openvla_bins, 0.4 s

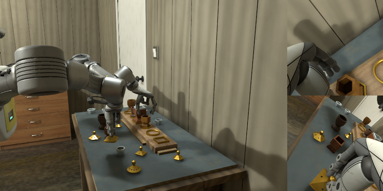R -135 153 978, 1 98 21, -14 -20 97, 5, tips 16 35 134, 26 58 136, 7 55 136, -11 46 62. L 12 88 1236, 2 98 21, -94 9 -33, 54, tips 12 -13 134, 26 -84 136, 7 -84 136, -11 -45 63. Base. Camera 1295, -1 -98 -21

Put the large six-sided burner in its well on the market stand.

148 98 186 128 183 140 0 128 128 128 128 128 128 128 128 128 128 129 127 114 88 178 127 106 125 206 126 136 128 127 119 128 128 119 128 128 129 132 128 128 128
